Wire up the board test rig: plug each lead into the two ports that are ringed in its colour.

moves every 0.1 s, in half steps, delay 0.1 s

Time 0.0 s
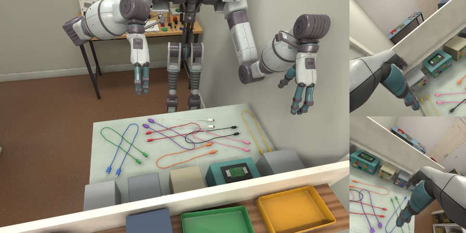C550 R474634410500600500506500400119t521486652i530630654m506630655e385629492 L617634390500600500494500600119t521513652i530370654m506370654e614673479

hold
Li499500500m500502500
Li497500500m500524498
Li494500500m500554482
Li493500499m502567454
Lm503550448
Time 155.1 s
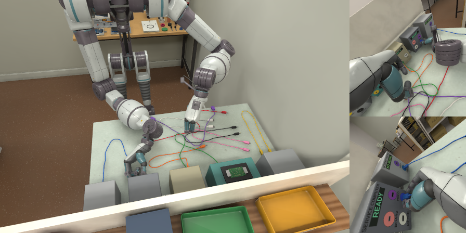C550 R467726344525526407408535485012t522536653i523581655m508554597e401712478 L526697399498600500523500597012t524465633i526419635m509445593e580671525

R482458542503494503500m500499498
R474458535502490505500
R460466526504488508500m500500498
R452476520504486508500m500500498
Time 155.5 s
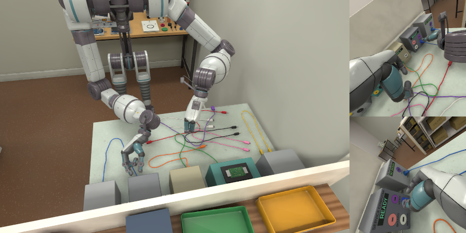C550 R463717352528527408408534482011t522535653i523580655m508553596e392714481 L526697399498600500523500597012t524465633i526419635m509445593e580671525

R449478517504484508500e425506512
R447482516504484508500e420502508
R448482515504484508500m500501499
R448484515504484508500m500501499
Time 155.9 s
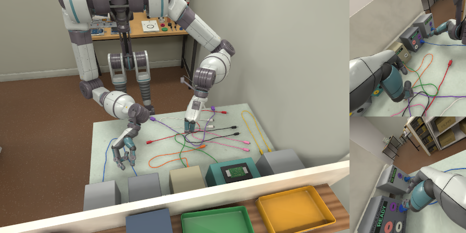C550 R454713356536532412408530473011t522536653i523580655m508554594e378716484 L526697399498600500523500597012t524465633i526419635m509445593e580671525

R448486515503484510500e436500523
R446482512501484509500
R446484514501484509500
R446484512501486509500
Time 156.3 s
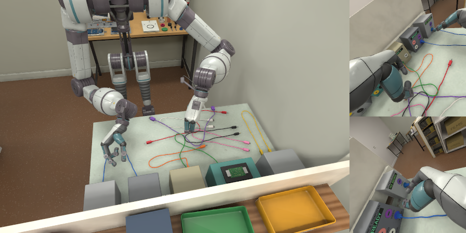C550 R444710359544536418410525464012t522535653i523580655m508555593e364716488 L526697399498600500523500597012t524465633i526419635m509445593e580670525

R446486514501486509500
R448486513498484510500e414480506
R446484514498484510500e407474504
R446486514498484510500e409470504
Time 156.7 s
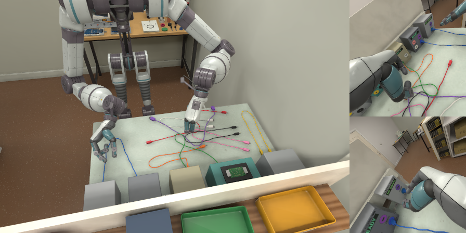C550 R433707362550539423413520454012t522535653i523580655m508555593e349713490 L526697399498600500523500597012t524465633i526419635m509445593e580671525

R446484514497484507500e414468508
R448486513497484507500e413464510
R448486515497484507500e413460510
R448482513496484509500e414454508
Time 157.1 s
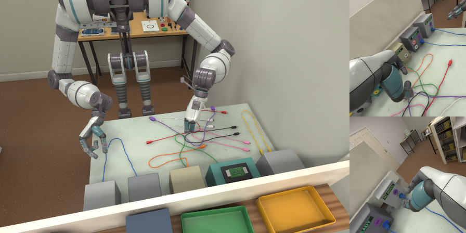C550 R422705365555541428418514445012t522535653i523580655m508555593e331706491 L526697399498600500523500597012t524465633i526419635m509445593e580671525

R446486514496484509500e413452510
R448486513495484509500e415446511
R448488515495484507500e414442513
R448482515495484507500e418438514
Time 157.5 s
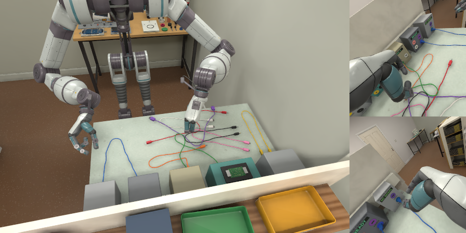C550 R412702368560543433424507436012t522535653i523580655m508555593e313697493 L526697399498600500523500597012t524465633i526419635m509445593e580671525

R448486515495486507500e422436516
R451486512493488506500
R457490512497490503500
R473494509
